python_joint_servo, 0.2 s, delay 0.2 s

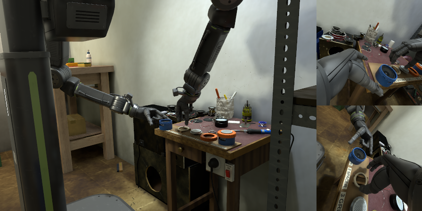R joints 85 31 -146 100 -45 -9 122, 406 -106 609, 1 2 -100, 34 94 2, 50, tips 12 8 104, 20 70 105, 5 71 105, -9 34 56, -18 33 50. L joints -6 25 -41 87 -53 6 140, 383 16 586, 8 -89 -44, -100 -9 0, 61, tips 12 11 103, 13 -89 104, 5 -36 62, -9 -34 55, -18 -33 50. Torso joints 621. Base. Camera -233 -819 858, 58 79 -19, 80 -60 -4
right.servo_j([1.483, 0.539, -2.556, 1.742, -0.783, -0.161, 2.136])
right.gripper.move(0.050)
right.move_thumb(0.012, 0.008, 0.104)
right.move_index(0.020, 0.070, 0.105)
right.move_middle(0.005, 0.071, 0.105)
right.move_ring(-0.009, 0.034, 0.056)
right.move_little(-0.018, 0.033, 0.050)
left.servo_j([-0.100, 0.435, -0.710, 1.525, -0.926, 0.109, 2.446])
left.gripper.move(0.061)
left.move_thumb(0.012, 0.011, 0.103)
left.move_index(0.013, -0.089, 0.104)
left.move_middle(0.005, -0.036, 0.062)
left.move_ring(-0.009, -0.034, 0.055)
left.move_little(-0.018, -0.033, 0.050)
torso.move(0.621)
base.move(0.000, 0.000, 0.000)

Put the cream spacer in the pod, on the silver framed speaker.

right.servo_j([1.382, 0.567, -2.464, 1.659, -0.847, -0.079, 2.110])
right.move_thumb(0.013, 0.008, 0.104)
right.move_ring(-0.009, 0.033, 0.055)
right.move_little(-0.017, 0.033, 0.051)
left.gripper.move(0.060)
left.move_thumb(0.012, 0.010, 0.103)
left.move_index(0.012, -0.089, 0.103)
